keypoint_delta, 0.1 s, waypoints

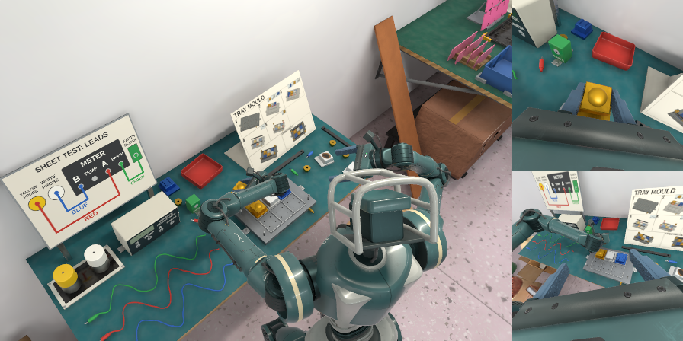R 304 990 850, -81 54 24, 30 1 95, 110. L -7 1261 956, -68 63 38, 48 -1 88, 47. Base. Camera 1362, 3 77 64, 100 -4 0

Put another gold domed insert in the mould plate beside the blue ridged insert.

R500500500 L546498477509500503509499526 B500500500
